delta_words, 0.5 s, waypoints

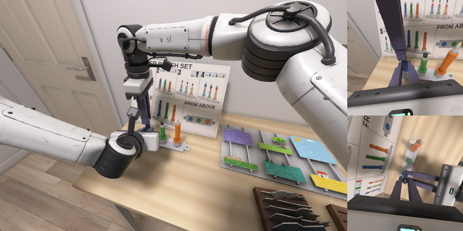R -103 304 371, 0 100 0, -12 -1 -99, 19. L -102 359 363, 4 55 84, 100 0 -5, 18. Base. Head -12 38. Camera 1270, 0 62 79, 100 0 0

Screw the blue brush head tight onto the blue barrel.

R right 0 cw 7 close 7 L left 1 away 1 ccw 1 close 4 B500500500
